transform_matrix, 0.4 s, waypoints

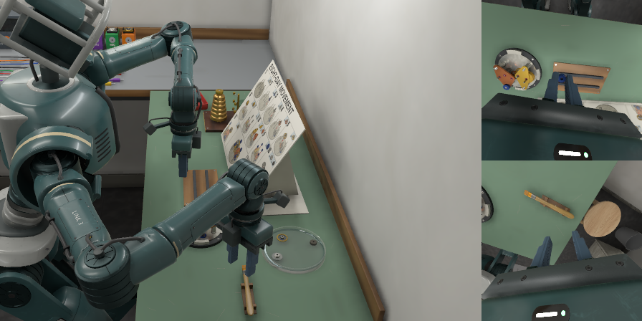R 400 -369 141, 0 0 -100, 56 -83 0, 40. L 323 30 105, 0 0 -100, 20 98 0, 14. Base. Camera 202 -1179 935, 18 82 -55, 98 -19 5
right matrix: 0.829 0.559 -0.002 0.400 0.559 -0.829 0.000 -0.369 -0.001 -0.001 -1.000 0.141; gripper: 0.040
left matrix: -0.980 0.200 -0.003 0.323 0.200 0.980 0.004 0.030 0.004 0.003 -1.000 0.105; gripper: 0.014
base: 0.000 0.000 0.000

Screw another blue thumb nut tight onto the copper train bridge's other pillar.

right matrix: 0.829 0.559 -0.002 0.400 0.559 -0.829 0.001 -0.368 -0.001 -0.002 -1.000 0.142
left matrix: -0.943 -0.333 -0.001 0.326 -0.333 0.943 0.001 -0.068 0.001 0.002 -1.000 0.102; gripper: 0.007
base: 0.000 0.000 0.001
